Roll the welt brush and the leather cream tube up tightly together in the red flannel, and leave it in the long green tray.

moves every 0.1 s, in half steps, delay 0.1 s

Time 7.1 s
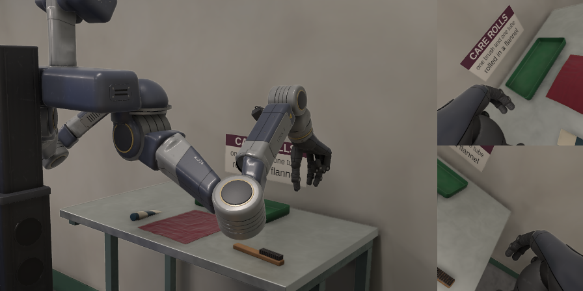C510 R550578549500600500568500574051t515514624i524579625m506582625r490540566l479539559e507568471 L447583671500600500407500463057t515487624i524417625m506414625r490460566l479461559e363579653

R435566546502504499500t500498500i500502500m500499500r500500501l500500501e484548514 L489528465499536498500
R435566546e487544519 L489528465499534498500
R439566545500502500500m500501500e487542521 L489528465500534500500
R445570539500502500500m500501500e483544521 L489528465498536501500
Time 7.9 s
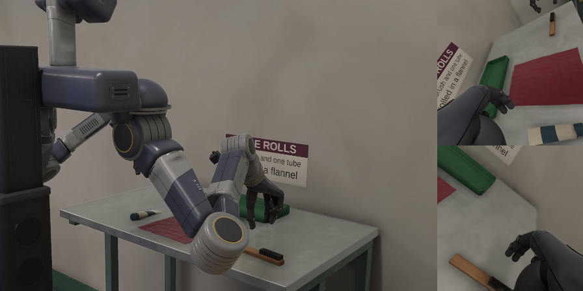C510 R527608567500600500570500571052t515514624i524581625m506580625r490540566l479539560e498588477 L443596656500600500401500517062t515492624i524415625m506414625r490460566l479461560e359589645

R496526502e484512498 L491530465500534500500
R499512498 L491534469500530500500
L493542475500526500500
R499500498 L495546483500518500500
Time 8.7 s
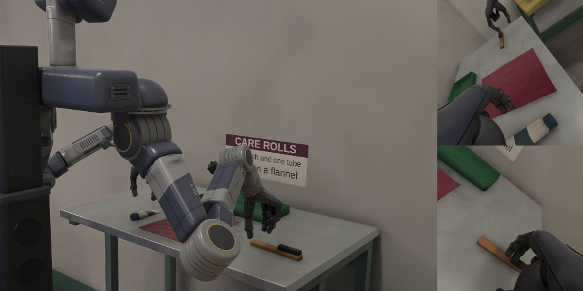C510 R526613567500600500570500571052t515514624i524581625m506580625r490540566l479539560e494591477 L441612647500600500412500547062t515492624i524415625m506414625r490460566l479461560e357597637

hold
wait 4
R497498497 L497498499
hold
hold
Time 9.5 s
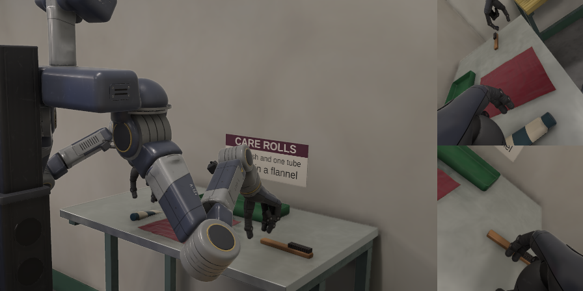C510 R526613567500600500570500572052t515514624i524581625m506580625r490540566l479539560e494591477 L441613647500600500412500547062t515492624i524415625m506414625r490460566l479461560e357598636

hold
R509500505t500505500i500495500m500495500 L498508501t500495500i500505500m501505500e496498500
R521502513 L497520503500498500500e493502494
R538506522t500505500i500495500m500495500 L495532504t500495500i500505500m500505500
R553508531t500501500i500499500m500499500 L497540503500498500500t500499500i500501500m500501500
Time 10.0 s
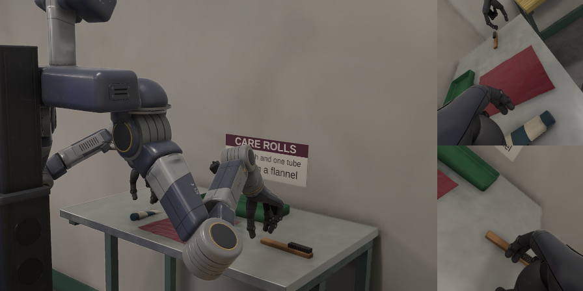C510 R528613569500600500570500572045t515517624i524577625m506577625r490540566l479539560e496591478 L440615647500600500412500547055t515488624i524418625m507418625r490460566l479461560e356598635

R557510536t500508499i500496499m500496499r500500499l500500499 L499540503t500491499i500505500m500505499r500500499l500500499
R557514536500498500500t500502500i500497500m500498500 L497534499t500498500i500502500m500502500r500500499l500500499
R547520527t500508498i500495499m500496499 L497526497t500492499i500505499m500505499
R532528519t501518496i499491499m500491498r500500497l501500497e511500515 L497520499t500502500i500499500m500500501r500500501l500500501
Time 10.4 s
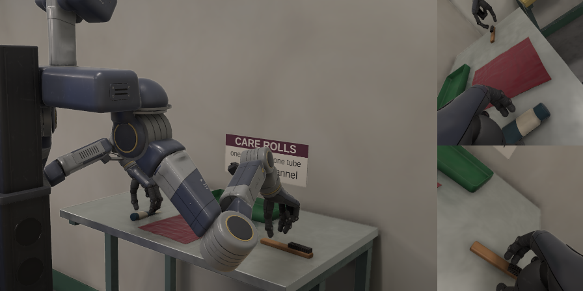C510 R541616576500600499569501572036t515522624i524573625m506573625r490540566l479539559e504589485 L440624648500600500411500546045t515482624i524422625m506422625r490460566l479461559e356601631

R516534511t500498500i500501500m500500501r500500501l501500500e498506505 L499514498t500502500m500499500r500500501l500500501
R503536503r500500501l500500501e489514500 L499508498
R499530498i501505501 Lm500499500
R497522499m500502500
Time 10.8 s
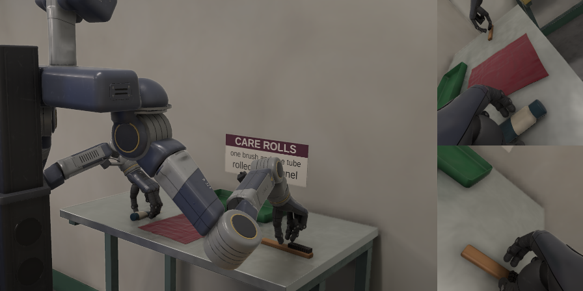C510 R546624579500600499569501572030t515526623i523571625m506571625r490540566l479539559e504590487 L440628648500600500411500546047t515484624i524422625m506422625r490460566l478461560e355603629

R497516499 L498498501
R499510498
hold
hold
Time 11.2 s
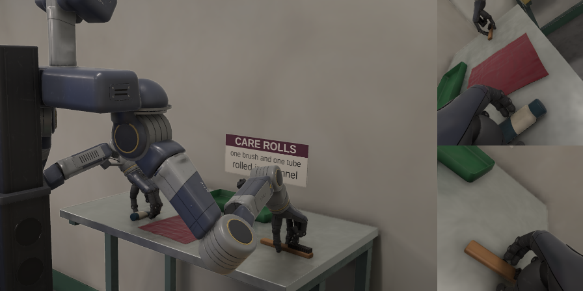C510 R546628579500600500569500572037t515521624i524573625m506573625r490540566l478539560e502592487 L440628648500600500411500546047t515484624i524422625m506421625r490460566l478461560e355603629

hold
R497500499 L497502499
R497504499 L497504499
R497506499 L499506498
L499508498
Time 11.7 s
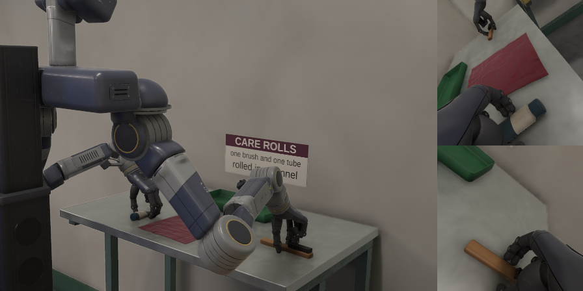C510 R546628579500600500569500572037t515521624i524573625m506573625r490540566l478539560e502593487 L440628648500600500411500546047t515484624i524422625m506421625r490460566l478461560e355603629

R498508501
Rt500500501
hold
Lt500501501
R499508498t500504500i500496500m500496500 Lt500496500i500504500m500504500
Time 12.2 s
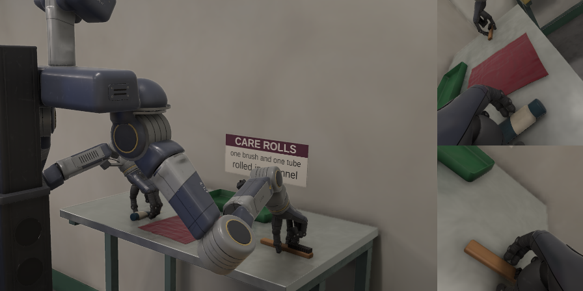C510 R546628579500600500569500572037t515521624i524573625m506573625r490540566l478539560e502593488 L440628648500600500411500546047t515484624i524422625m506422625r490460566l478461560e356603629

R499506498t500505500i500495500m500495500 L497506499t500495500i500505500m500505500
R499504498 L497504499
R500500500t500506500i500495500m500495500 L500500500i500505500m500505500
R500498500i500495500m500495500 L500498500t500496500i500505500m500505500
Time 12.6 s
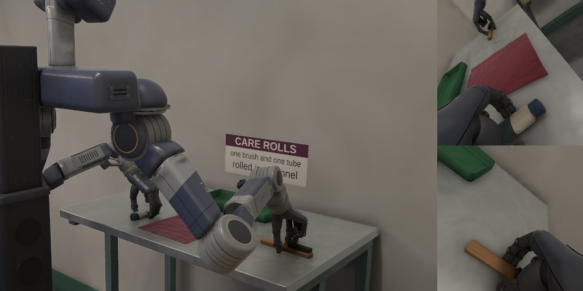C510 R545628579500600499569501572031t515522625i524569625m506568625r490540566l478539560e502592488 L440628648500600500411500546042t515483624i524425625m506426625r490460566l478461560e356603629

Rt500506500i500495500m500495500 Lt500496500i500505500m500505500
Rt500506500i500495500m500495500 Lt500496500i500505500m500505500
Rt500506500i500495500m500495500 Lt500496500i500505500m500505500
Rt500501500i500495500m500499500 Lt500501500i500505500m500499500
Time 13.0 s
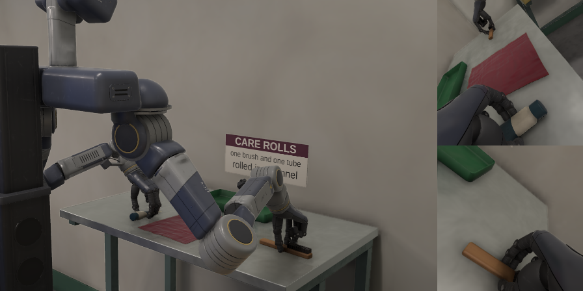C510 R546628579500600499569501572020t515528625i524563625m506563625r490540566l478539560e502592488 L440628648500600500411500546032t515478624i524431625m506431625r490460566l478461560e356603629

Rt501506498i499498499m500498499 Li500505500m500499500
Rt501510497i499497499m500496498r500500498l501500498 Lt500496499i500501499m500502499
Rt501515496i499496498m500495498r500500497 Lt501490498i499501499m500505498r500500498l501500498
Rt501513496i499495498l501500497 Lt501485497i499503499m500507498r500500497
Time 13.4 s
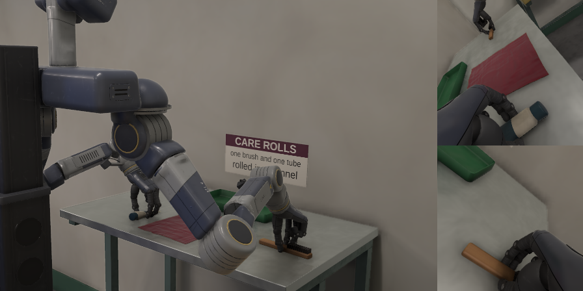C510 R546628579500600500569500572018t515529625i524562626m506562626r490540566l479539559e502593488 L440628648500600500411500546032t515480624i524435626m506431625r490460566l478461560e356603629

Rt501513497i499494498m499494498r500500497l501500497 Lt501487498i499505499l501500497
Rr500500497 L499498498t501489498r500500497l501500497
R497494499r500500497l501500498 L499494498r500500497
R497490499m500493497r500500497l500500498 L497490499m499506498r500500497l501500498
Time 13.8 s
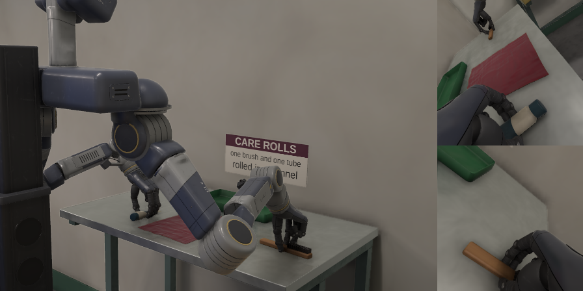C510 R546628579500600500569500572017t515530625i524562625m506562626r490540562l479539556e502593488 L440628648500600500411500546027t515476624i523434625m507433625r490460563l479461557e356603629

R499480498 L497480499r500500497l500500498
R499468498r500501497l500500498 L497470499
R497456499 L499456498r500499497l500500498
R498448501e524474500 L499448498
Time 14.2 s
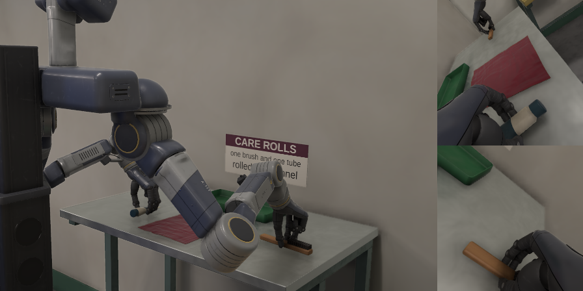C510 R546623579500600500569500572017t515530625i524562625m506562625r490540559l479539554e504591488 L440623648500600500411500546027t515476624i523434625m506433625r490460560l479461554e356602631

R498456501r499501498l500501499e522476499 L499456498t500490498r500499498l500499498
R497468499e515484500 L497470499
R497484499 L497484499r499499498
Rr500502499l500501499
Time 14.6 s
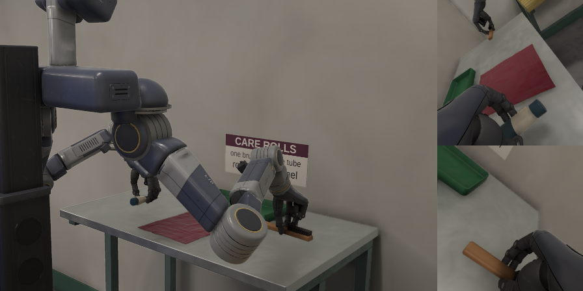C510 R546614579500600500569500572017t515530625i524562625m506562625r490541557l479540552e508587488 L440614648500600500411500546027t515476624i523434625m506433625r491459557l479460552e356598635

L499500498r499499499l500499499
hold
hold
hold
R488498507 L500500504500494500500
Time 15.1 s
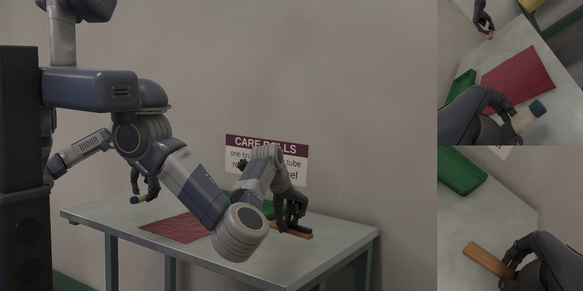C510 R546614579500600500569500572017t515530625i524562625m506562625r490543556l478541551e508586488 L440614648500600500411500546027t515476624i523434625m506433625r490458556l478459551e356598636

R473498518502498499500 L500498509500488500500
R456500535 L500498515500478500500
R440500548500498500500 L503498521500470500500e493502494
R430500555 L502498525500466500500e493502494
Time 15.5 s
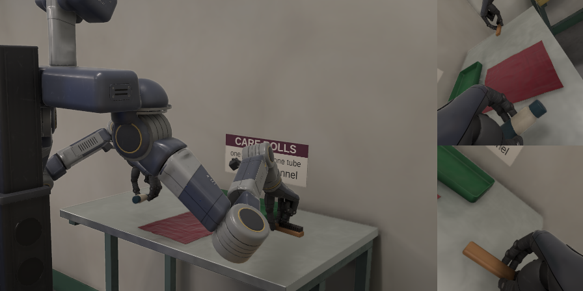C510 R539614585500600500569500573017t515530625i524562625m506562625r490543556l478541551e509588491 L441614650500600500406500534027t515476624i523434625m506433625r490458556l478459551e356598635

R427500558500498500500 L503498527500464500500e497504493
R427500558500496500500 L505498526501464497500e499506494
R427500558 L504498524502464499500e501508493
R427500558500498500500 L504498524500464500500
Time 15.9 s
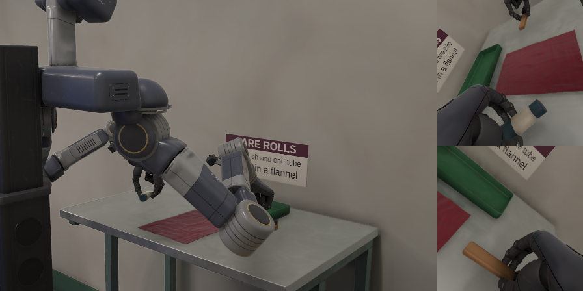C510 R523614598500600500567500574017t515530625i524562625m506562625r490543556l478541551e513589503 L442614657500600500400500507027t515476624i523434625m506433625r490458556l478459551e355599633

R427500558500498500500e512498576 L505496526500464500500
R427502558500498500500e509496579 L503496527500464500500
R427502558500496500500e503498582 L502498525502464499500
R427500558e496496585 L504498524502464499500t499491498r500499499l500499500
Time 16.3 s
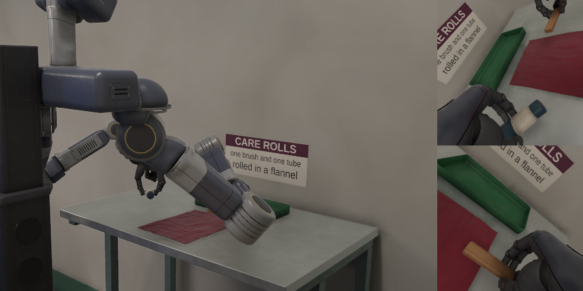C510 R507615612500600500566500575017t515530625i524562625m506562625r490543556l478541551e515589520 L443613663500600499402500479027t515476624i523434625m506433625r490458556l478459551e356600632

R427500556502498499500e491494583 L504498524500464500500
R428500556502498499500e485492581 L504498524500464500500
R432504554e479494577 L504498524500464500500
R445514544500498500500e478498560 L505498526500464500500
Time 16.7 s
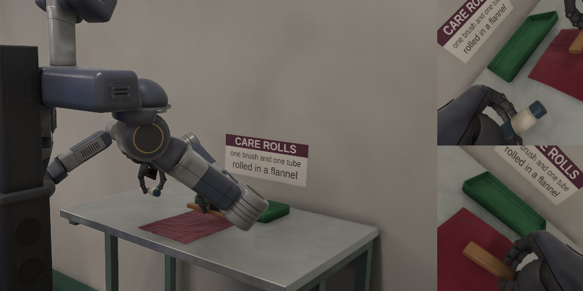C510 R491615625500600500564500576017t515530625i524562625m506562625r490543556l478541551e513588538 L444613669500600500412500452027t514476624i523434625m506433625r490457556l478458551e358601632

R461524530e480504535 L504498524503466501500
R478532514e487510510 L504496524503466501500
R490538502 L504496520500468500500
R499534498 L504498514500476500500
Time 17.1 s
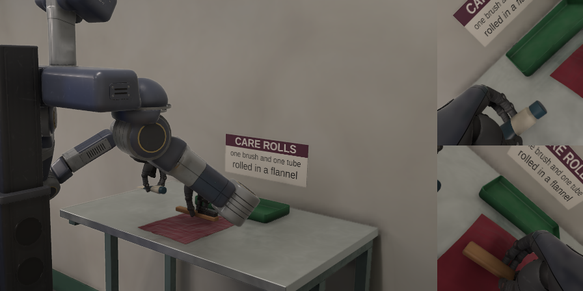C510 R483622631500600500564500577017t515530625i524562625m506562625r490543556l478541551e509589547 L445613675500600500428500431027t514476624i523434625m506433625r490457556l478458551e362601634

R501524497 L502498510500484500500
R501514497
R501508497
R499504498
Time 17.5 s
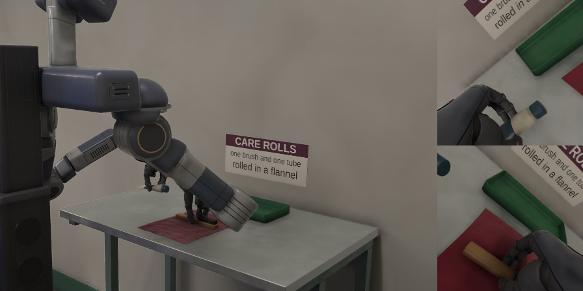C510 R483627631500600500564500577017t515530625i524562625m506562625r490543556l478541551e508591545 L446613677500600499435500424027t514476624i523434625m506433625r490457556l478458551e364600635

hold
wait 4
Rt500512496l500501500 L501498497
hold
Lt501490498
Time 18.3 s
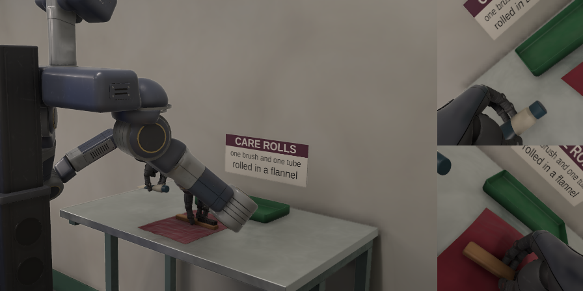C510 R483627631500600500564500577017t515530625i524562625m506562625r490543556l478541551e508591545 L446613677500600500435500424027t514476624i523434625m506433625r490457556l478458551e364600635

hold
hold
Rt500506499i500497500m500497499
Rt500500501i500501500m500499500
Rt500498500i500502500m500502500
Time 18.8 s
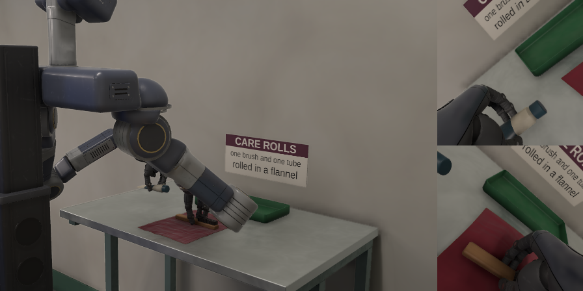C510 R483627631500600500564500577018t514529624i524562625m506562625r490543556l478542551e508591545 L446613677500600500435500424027t514476624i523434625m506433625r490457556l478458551e364600635

Rt500498500i500503500m500503500
Rt500497499i500504500m500504500
Rt500496500i500505500m500506500r500499502l500499501
Rt501498500r500497503l501498505
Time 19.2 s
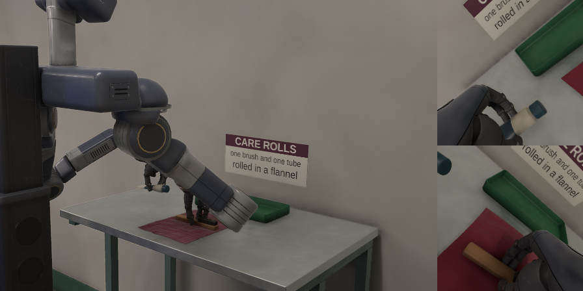C510 R483627631500600500564500577023t514526625i524565626m506565626r490543556l478542551e508591545 L446613677500600500435500424027t514476624i523434625m506433625r490457556l478458551e364600635

Ri500503500r500499505l500499503
Rr500499503l501499506
Rr500500502l501499504
R499498498r500501504
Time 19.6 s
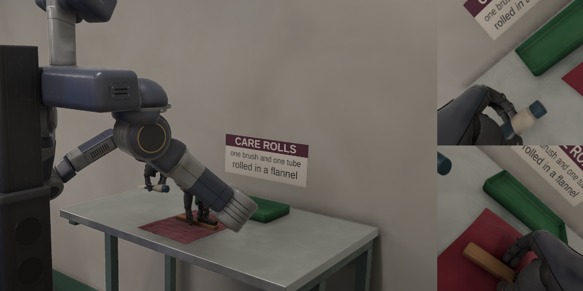C510 R483627631500600500564500577030t515524625i524569626m506570626r490541560l478540555e508591545 L446613677500600500435500424027t514476624i523434625m506433625r490457556l478458551e364600635

R499496498r500500504l500500502
R499490498
R499482498l500500501
R503472497500498500500r500499501 L500498496
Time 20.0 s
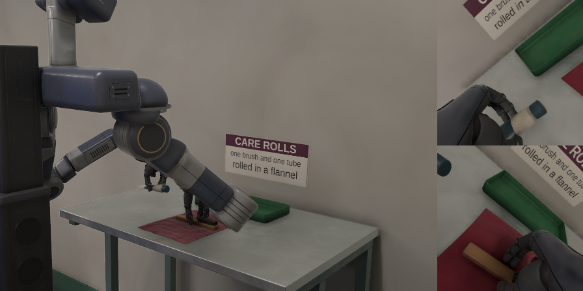C510 R483626631500600500564500577030t515524625i524569626m506570626r490541564l478539559e508591546 L446613677500600500435500424027t514476624i523434625m506433625r490457556l478458551e364600635

R506462493500496500500r500499501 L504500494
R520460485500492500500e522482486 L517500484
R540470471500484500500r500500501e531486456 L535500469
R558480457500474500500e532494425 L552500453500502500500
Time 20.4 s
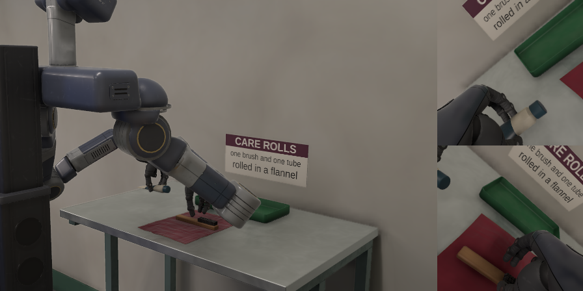C510 R485619630500600500561500579030t515524625i524569626m506570626r490540565l478539559e511588545 L447613676500600500435500424027t514476624i523434625m506433625r490457556l478458551e365600635

R571488447500468500500e530496404 L565502443500504500500
R578492444500466500500e524492395 L571502438502504499500
R580494443500464500500e516488397 L573502437
R578494444500464500500e511482406 L571502438500504500500
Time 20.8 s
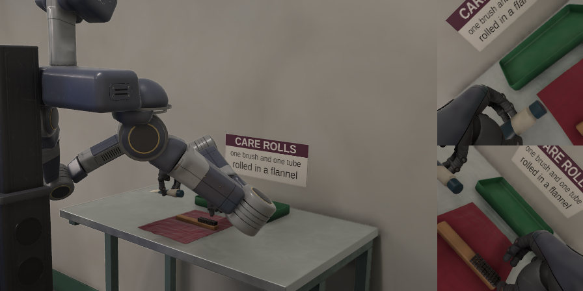C510 R500616620500600500542500591030t515524625i524569626m506570626r490540566l478539559e517587525 L461614664500600500434500425027t514476624i523434625m506433625r490457556l478458551e374600637

R578494444500466500500e507478416 L571504438
R570496451500464500500 L572504440500502500500
R557496466500464500500 L570504441500504500500
R541496484500464500500 L560508447e554486498
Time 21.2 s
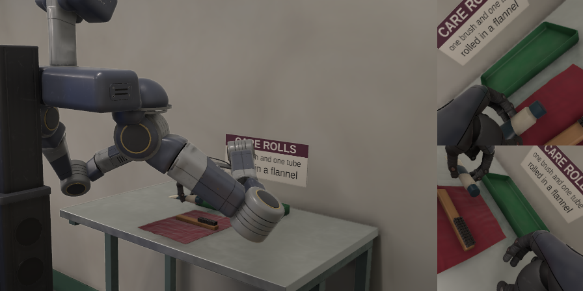C510 R517615608500600500515500599030t515524625i524569626m506570626r490540566l478539559e518583506 L478615650500600500432500427027t514476624i523434625m506433625r490457556l478458551e388597638

R522500501500464500500 L547520457499502498500e539492494
R514500511500464500500 L530530474
R509500516499464498500 L512538488
R508500514499464498500 L500536496
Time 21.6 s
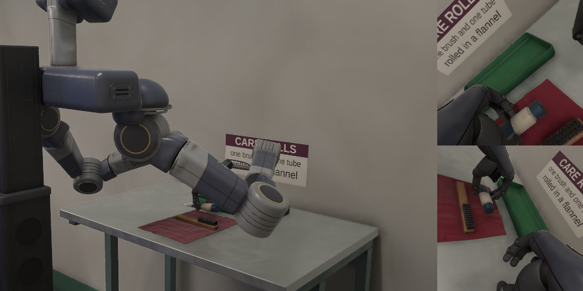C510 R525615607499600500488500599030t515524625i524569626m506570626r490540566l478539559e520579506 L489619641500600500431500428027t514476624i523434625m506433625r490457556l478458551e398595637

R508500514500464500500 L497530499
R510500513500464500500 L497520499
R511500515500466500500e512482538 L497512499
R511500515502466499500
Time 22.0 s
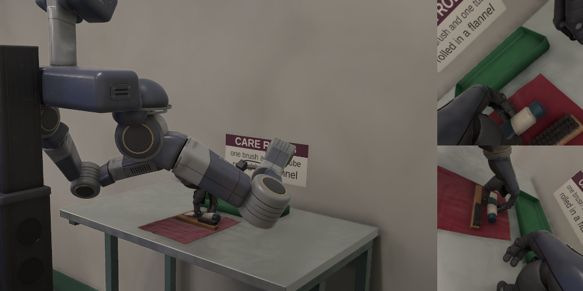C510 R527615610500600500461500592030t515524625i524569626m506570626r490540566l478539559e523577513 L490626640500600500431500428027t514476624i523434625m506433625r490457556l478458551e396598635

R508502514502466499500 L496500502
R507500510500472500500
R503498507499482498500
R502498504499490498500
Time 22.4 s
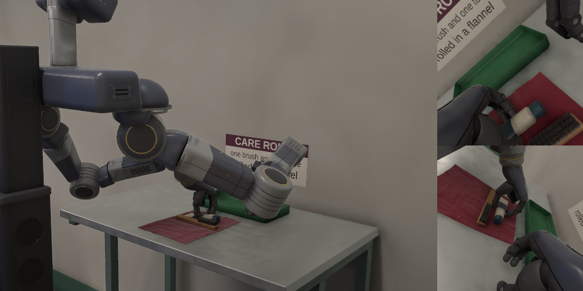C510 R530616613499600500440499580030t515524625i524569626m506570626r490540566l478539559e525574522 L489627641500600500431500428027t514476624i523434625m506433625r490457556l478458551e396598634

R500498500500496500500
hold
hold
hold
hold
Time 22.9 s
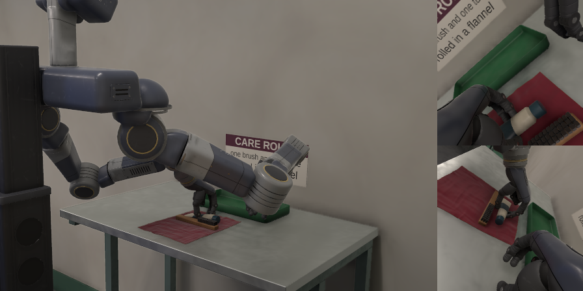C510 R530616614500600500436500577030t515524625i524569626m506570626r490540566l478539559e525573524 L489627641500600500431500428027t514476624i523434625m506433625r490457556l478458551e396598634

hold
L496498502
Lt502491498i499505498
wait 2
Rt500504499i500498499m500498499 Lt500495499i500502499m500502499
